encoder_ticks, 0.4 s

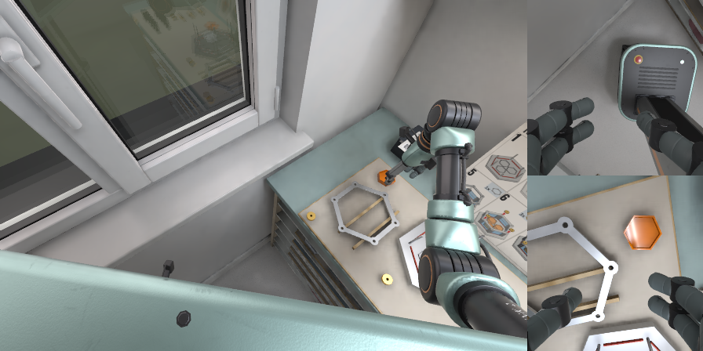R joints 26 12 83 11 -110 56, 544 -322 132, 0 -1 -100, 53 -84 0, 60, tips 0 -39 145, 12 38 146, -12 38 146. L joints -55 1 136 1 -81 91, 131 240 32, 0 0 -100, 0 -100 0, 38, tips 0 28 146, 12 -27 147, -12 -27 147. Torso joints 855. Base. Camera 119 10 751, 51 8 -86, 15 -99 0
2349,2188,2996,2178,798,2686,60,0,-39,145,12,38,146,-12,38,146,1420,2061,3595,2054,1130,3082,38,0,28,146,12,-27,147,-12,-27,147,855,0,0,2048

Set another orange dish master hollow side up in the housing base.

2440,2175,2758,2150,940,2466,62,0,-40,145,12,39,146,-12,39,146,1419,2061,3595,2054,1130,3082,38,0,28,146,12,-27,147,-12,-27,147,855,0,0,2048
